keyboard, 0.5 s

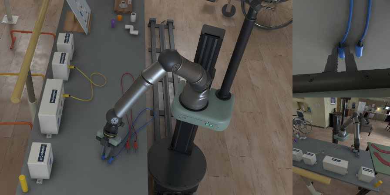R -57 1501 1032, -16 95 -27, 86 0 -51, 13. Base. Camera 1523, 7 72 69, 100 -10 0

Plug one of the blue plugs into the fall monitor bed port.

> a1 r16 e4 x13
